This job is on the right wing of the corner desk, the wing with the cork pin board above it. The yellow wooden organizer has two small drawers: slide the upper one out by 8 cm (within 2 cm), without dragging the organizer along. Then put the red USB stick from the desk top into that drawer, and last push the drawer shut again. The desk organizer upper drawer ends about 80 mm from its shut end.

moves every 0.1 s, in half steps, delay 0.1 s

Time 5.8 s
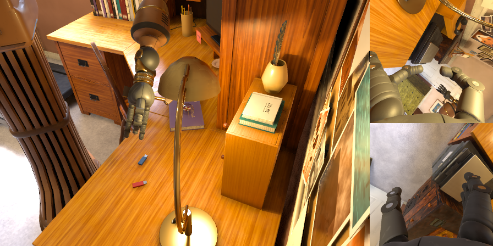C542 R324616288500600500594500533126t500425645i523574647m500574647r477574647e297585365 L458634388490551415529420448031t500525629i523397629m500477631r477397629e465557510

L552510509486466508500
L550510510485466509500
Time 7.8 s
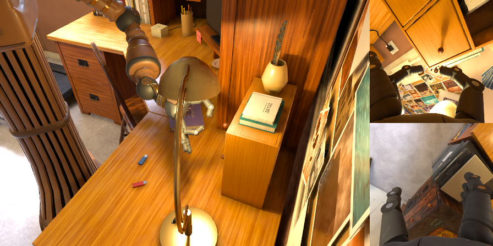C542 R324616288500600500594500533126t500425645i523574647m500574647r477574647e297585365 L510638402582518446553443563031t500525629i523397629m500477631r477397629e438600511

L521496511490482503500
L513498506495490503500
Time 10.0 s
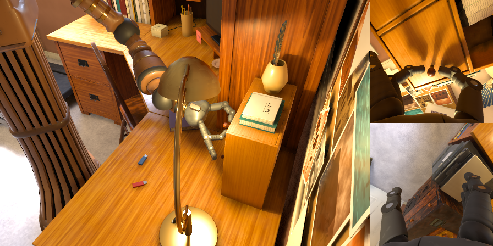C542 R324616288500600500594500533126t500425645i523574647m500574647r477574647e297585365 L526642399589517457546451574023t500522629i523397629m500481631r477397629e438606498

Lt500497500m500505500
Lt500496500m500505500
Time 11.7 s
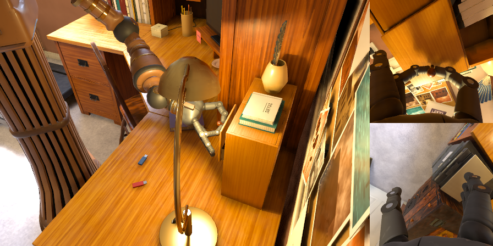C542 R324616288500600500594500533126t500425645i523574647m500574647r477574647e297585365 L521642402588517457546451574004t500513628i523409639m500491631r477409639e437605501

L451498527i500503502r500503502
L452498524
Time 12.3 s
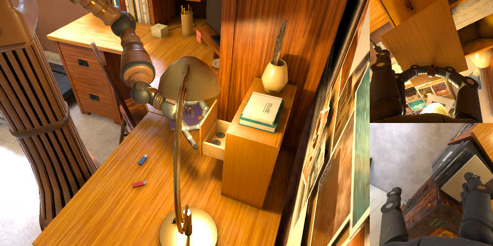C542 R324616288500600500594500533126t500425645i523574647m500574647r477574647e297585365 L507642408588517457546451574004t500513628i523413641m500491631r477413641e433604511

L498498504
Lm500509495
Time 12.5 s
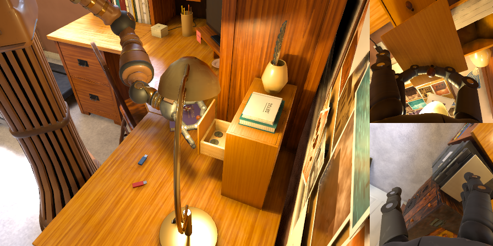C542 R324616288500600500594500533126t500425645i523574647m500574647r477574647e297585365 L506642409589517457546451574004t500513628i523413641m500491631r477413641e432604512

hold
Lt500498499m500506497
Lt500499500m500502499
Lt500501500m500499500
Lt500503500m500498500
Lt500504500m500497500
Lt500505500i500499499m500496499r500499499
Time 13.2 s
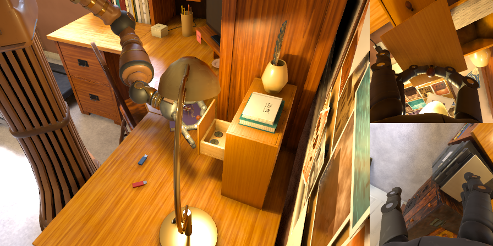C542 R324616288500600500594500533126t500425645i523574647m500574647r477574647e297585365 L507641409589517457546451574007t500514628i523413641m500489632r477413641e432604512

Lt500510500i500492494m500488499r500492494
Lt500507500i500489492m500490499r500489492
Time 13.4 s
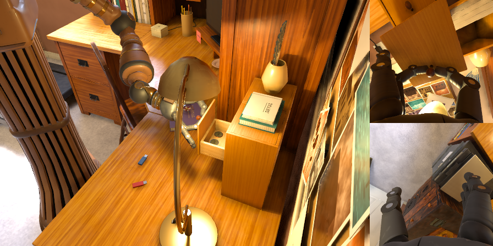C542 R324616288500600500594500533126t500425645i523574647m500574647r477574647e297585365 L507641409589517457546451574011t500516628i523413641m500487631r477413641e432604512

Li500489492m500493500r500489492
Li500491493r500491493
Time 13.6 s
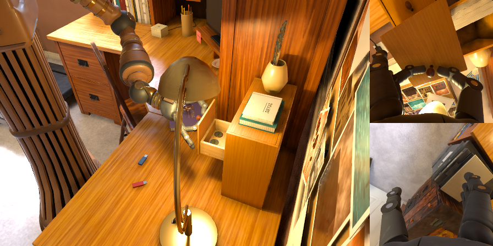C542 R324616288500600500594500533126t500425645i523574647m500574647r477574647e297585365 L507641409589517457546451574024t500521628i523407637m500480631r477407637e432604512

hold
Lt500501501i500497497r500497497
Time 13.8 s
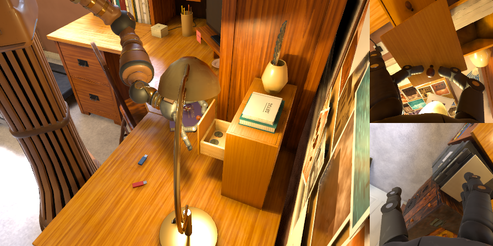C542 R324616288500600500594500533126t500425645i523574647m500574647r477574647e297585365 L507641409589517457546451574027t500522628i523401633m500478631r477401633e432604512

L494500501i500498498r500498498
L477500509
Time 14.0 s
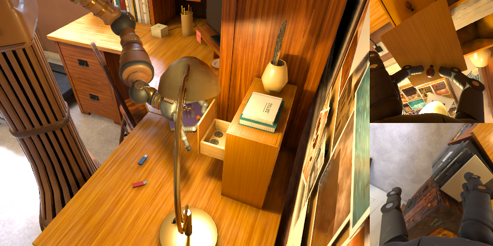C542 R324616288500600500594500533126t500425645i523574647m500574647r477574647e297585365 L507641409589517457546451574028t500523628i523399631m500478631r477399631e432604512

L458502520498498501500i500497497r500497497
L444510531494490506500
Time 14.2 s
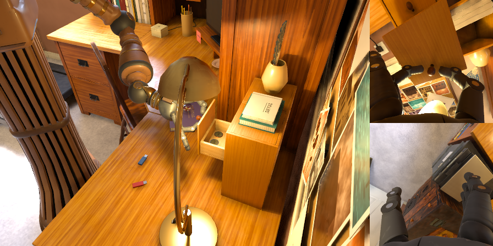C542 R324616288500600500594500533126t500425645i523574647m500574647r477574647e297585365 L505642410588517457546451574028t500524629i523400632m500478631r477400632e432604513

L438520532489482513500
L439528530485478518500i500496497r500496497
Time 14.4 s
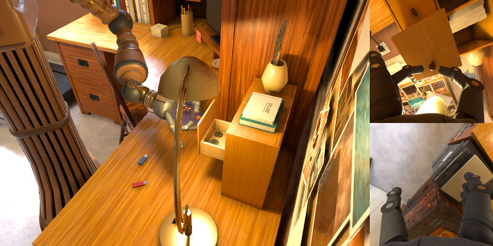C542 R324616288500600500594500533126t500425645i523574647m500574647r477574647e297585365 L500642412589518458545452575028t500524629i523400631m500478631r477400631e428605516

L443534522483476519500
L450538514483476519500i500497498r500497498
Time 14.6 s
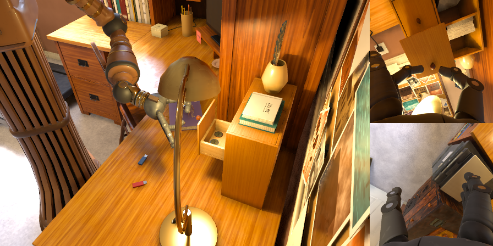C542 R324616288500600500594500533126t500425645i523574647m500574647r477574647e297585365 L493645416591521464542459581028t500524629i523400631m500478631r477400631e421608517

L455542503485476521500
L457546491484478524500
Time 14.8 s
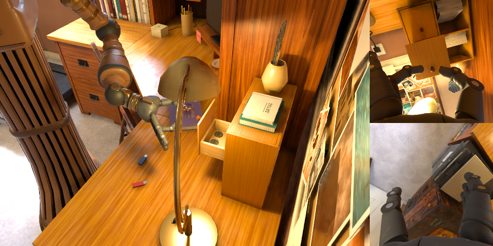C542 R324616288500600500594500533126t500425645i523574647m500574647r477574647e297585365 L486650418592527472536469588028t500524629i523397629m500478631r477397629e413612515

L457550479485480525500i500501501r500501501
L456554466485482525500
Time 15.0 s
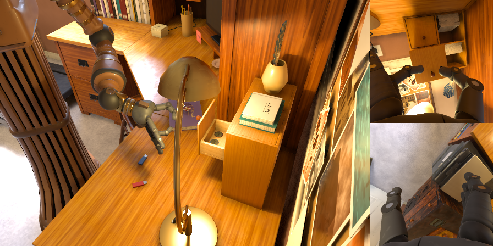C542 R324616288500600500594500533126t500425645i523574647m500574647r477574647e297585365 L483654418592532477531475592028t500524629i523397629m500478631r477397629e407617511

L456556457485480525500
L453556456485480525500
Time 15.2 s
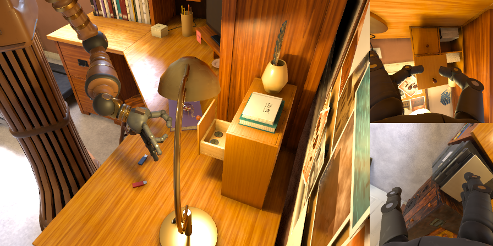C542 R324616288500600500594500533126t500425645i523574647m500574647r477574647e297585365 L478660416590540482526483595028t500524629i523398630m500478631r477398630e401621505

L449554458488480526500
L448550463488478526500
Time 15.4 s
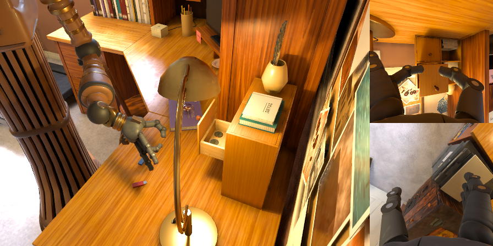C542 R324616288500600500594500533126t500425645i523574647m500574647r477574647e297585365 L471668409586549487518493598028t500524629i523398629m500478631r477398629e395624497

L447546469487478524500
L447544473488476523500
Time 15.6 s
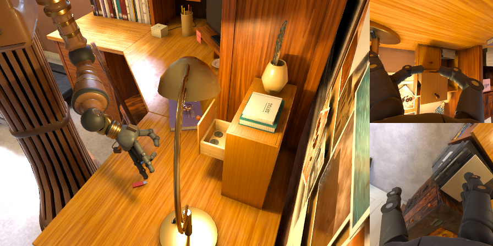C542 R324616288500600500594500533126t500425645i523574647m500574647r477574647e297585365 L465674405582557492510499599028t500524629i523398629m500478631r477398629e390626490

L448544475491476524500
L448546475489476525500
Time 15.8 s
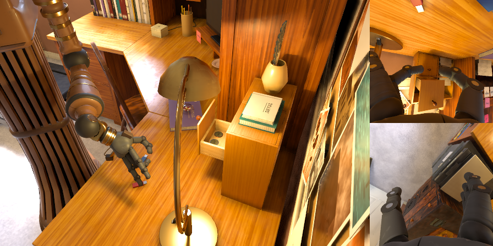C542 R324616288500600500594500533126t500425645i523574647m500574647r477574647e297585365 L459679403577563497501504600028t500524629i523398629m500478631r477398629e387627484

L452546475489476525500
L460542472490480522500
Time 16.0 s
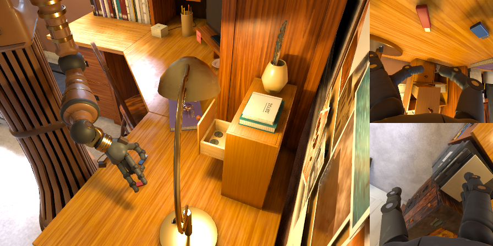C542 R324616288500600500594500533126t500425645i523574647m500574647r477574647e297585365 L453684400571570501491507599028t500524629i523398629m500478631r477398629e384627479

L467538473491484520500
L478532478493488516500
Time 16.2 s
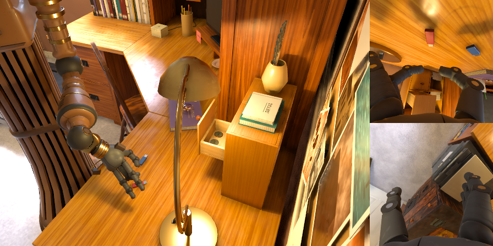C542 R324616288500600500594500533126t500425645i523574647m500574647r477574647e297585365 L449689397565576504483510598028t500524629i523398629m500478631r477398629e383627474

L486524485494492510500
L493514492497496507500
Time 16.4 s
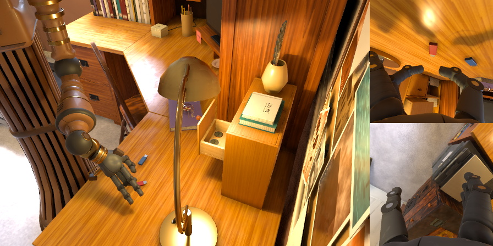C542 R324616288500600500594500533126t500425645i523574647m500574647r477574647e297585365 L446693394560580505477511597028t500524629i523398629m500478631r477398629e384627471

hold
hold
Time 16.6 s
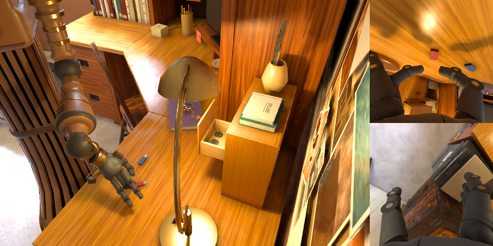C542 R324616288500600500594500533126t500425645i523574647m500574647r477574647e297585365 L445695393558581505475512596028t500524629i523398629m500478631r477398629e384627469

hold
hold
L500512500500498500500
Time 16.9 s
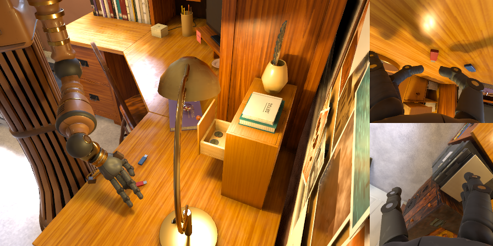C542 R324616288500600500594500533126t500425645i523574647m500574647r477574647e297585365 L445695393558581505475512596028t500524629i523398629m500478631r477398629e384627469

L499524498
L497526499
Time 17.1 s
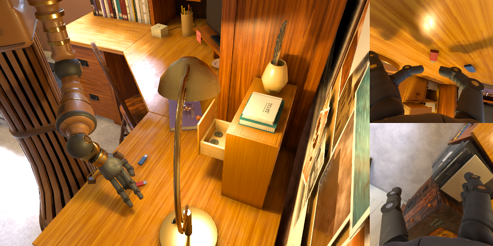C542 R324616288500600500594500533126t500425645i523574647m500574647r477574647e297585365 L445696393558581505474512596028t500524629i523398629m500478631r477398629e384627469

L497524499
L498520501500498500500
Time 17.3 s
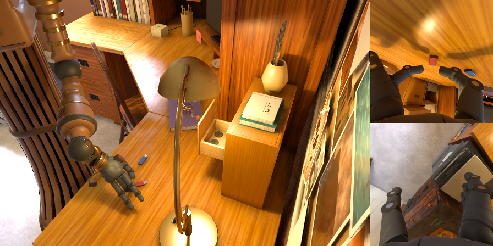C542 R324616288500600500594500533126t500425645i523574647m500574647r477574647e297585365 L445699393558581505474512596028t500524629i523398629m500478631r477398629e385627468

L500514500
L500508500
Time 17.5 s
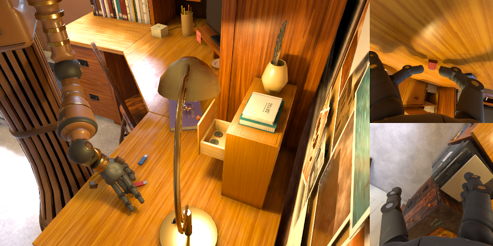C542 R324616288500600500594500533126t500425645i523574647m500574647r477574647e297585365 L445702393558581506473512596028t500524629i523398629m500478631r477398629e385627467

hold
hold
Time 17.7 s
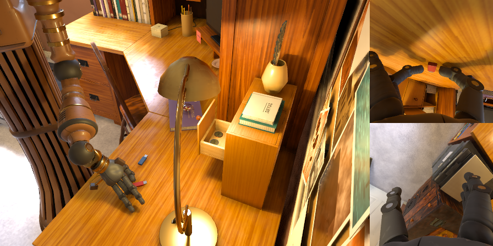C542 R324616288500600500594500533126t500425645i523574647m500574647r477574647e297585365 L445703393558581506473512596028t500524629i523398629m500478631r477398629e385627466

hold
L498500501
L500502500
L500504500
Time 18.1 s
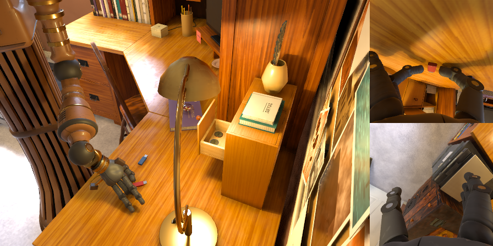C542 R324616288500600500594500533126t500425645i523574647m500574647r477574647e297585365 L445703393558581506473512596028t500524629i523398629m500478631r477398629e385627466

L500504500
L500504500
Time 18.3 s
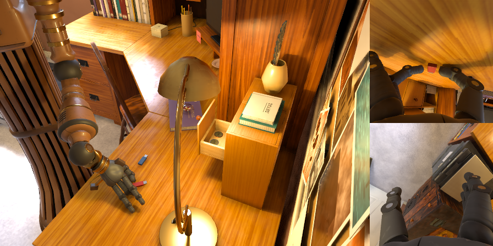C542 R324616288500600500594500533126t500425645i523574647m500574647r477574647e297585365 L445703393558581506473512596028t500524629i523398629m500478631r477398629e385627466

L500500500
hold
hold
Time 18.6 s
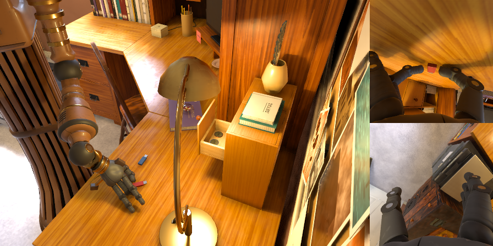C542 R323616288500600500594500533126t500425645i523574647m500574647r477574647e297585365 L445703393558581506473512596028t500523629i523398629m500478631r477398629e385627466

hold
Lt500501501
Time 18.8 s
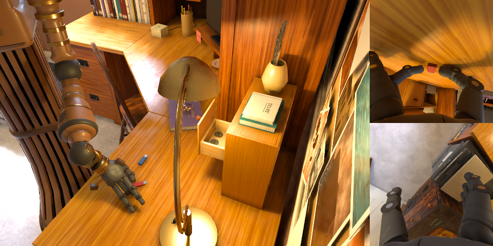C542 R324616288500600500594500533126t500425645i523574647m500574647r477574647e297585365 L445703393558581506473512596028t500523629i523398629m500478631r477398629e385627466

hold
Lt500499501m500502500
Lt500496500m500505500
Lt500495500
L500500500m500505500
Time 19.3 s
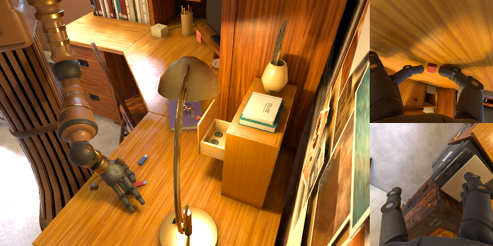C542 R324616288500600500594500533126t500425645i523574647m500574647r477574647e297585365 L445703393558581506473512596027t500523629i523398629m500479631r477398629e385627466

Lt500497500m500505500
Lt500497500m500505500
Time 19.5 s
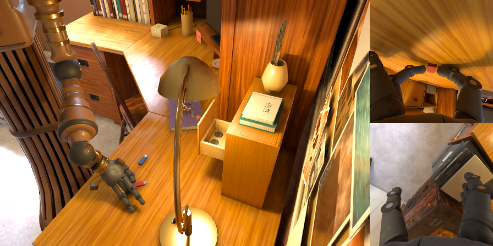C542 R324616288500600500594500533126t500425645i523574647m500574647r477574647e297585365 L445703393558581506473512596021t500520629i523398629m500482631r477398629e385627466

Lt500497500m500505500
Lt500497500m500505500
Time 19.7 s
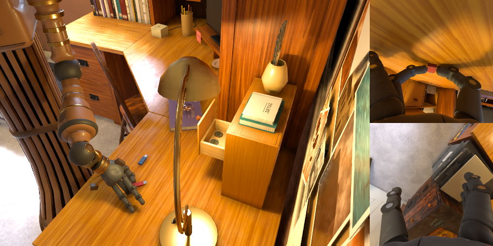C542 R324616288500600500594500533126t500425645i523574647m500574647r477574647e297585365 L445703393558581506473512596016t500518629i523398629m500485631r477398629e385627466

Lt500501499m500501499
L501502502t500499498i500501501m500504497r500501501
Lt500498498i500504503m500505497r500504503
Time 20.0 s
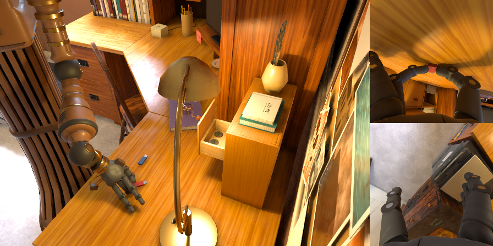C542 R324616288500600500594500533126t500425645i523574647m500574647r477574647e297585365 L445703393558581506473512596013t500518629i523398629m500487631r477398629e385627466

L503502501t500497499i500506505r500506505
Lm500505498
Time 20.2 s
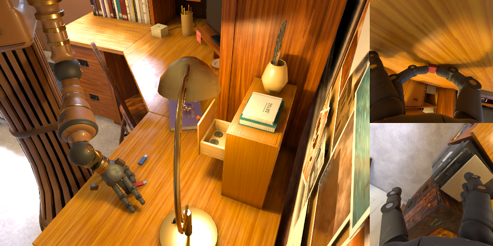C542 R324616288500600500594500533126t500425645i523574647m500574647r477574647e297585365 L445703393558581506473512596013t500518628i523400632m500487630r477400632e385627466

Lt500496499i500506505m500506498r500506505
Li500506505m500507497r500506505
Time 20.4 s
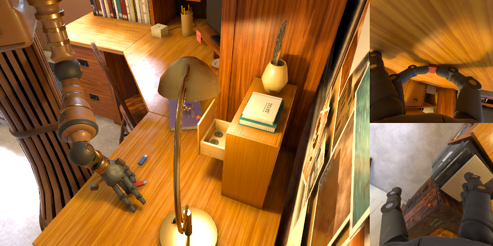C542 R323616288500600500594500533126t500425645i523574647m500574647r477574647e297585365 L445703393558581506473512596013t500518628i523403634m500487630r477403634e385627466

Lt500495498i500506505m500508496r500507505
Lm500509496r500504503
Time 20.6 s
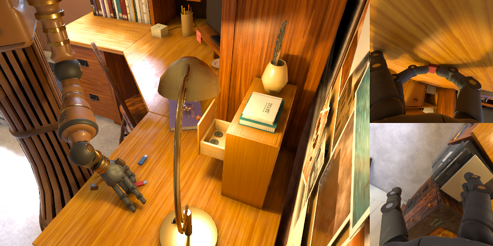C542 R323616288500600500594500533126t500425645i523574647m500574647r477574647e297585365 L445703393558581506473512596013t500518629i523404635m500487630r477406637e385627466

L501504502i500506504r500503502
Lr500503502
L500500500500500500500i500506504r500502501
